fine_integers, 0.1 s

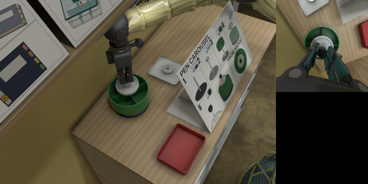R 806 199 180, 0 0 -100, -73 68 0, 27. Camera 343 685 1001, 38 -44 -81, -83 -55 -9
80590,19913,17972,-12473,28768,31,2667

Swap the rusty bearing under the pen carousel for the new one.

80614,19901,17898,-12417,28795,37,1858
